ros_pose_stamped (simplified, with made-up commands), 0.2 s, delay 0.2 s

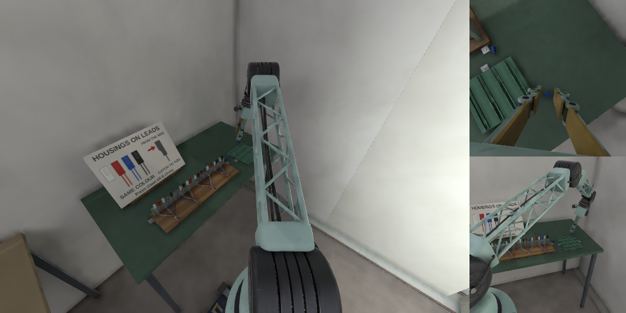R 752 -744 58, 15 21 -97, 76 -65 -2, 34. Camera 35 145 820, 49 -58 -65, -76 -64 0
pose: {position: {x: 0.7520, y: -0.7442, z: 0.0580}, orientation: {x: -0.900, y: -0.416, z: -0.113, w: 0.062}}
gripper: {position: 0.0339}

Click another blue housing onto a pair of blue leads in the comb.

pose: {position: {x: 0.7535, y: -0.7461, z: 0.0545}, orientation: {x: -0.900, y: -0.416, z: -0.117, w: 0.055}}
